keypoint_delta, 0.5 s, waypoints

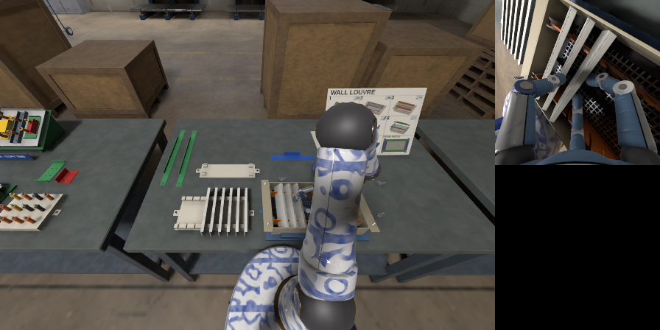R 208 637 370, -65 76 -2, 76 65 -1, 35, tips 0 -29 147, 21 12 146, -21 12 146. Base. Head 0 49. Camera 1546, 0 75 66, 100 0 0

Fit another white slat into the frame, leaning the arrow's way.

R501447500509510500504501500t500505500i500500500m500500500 B500500500
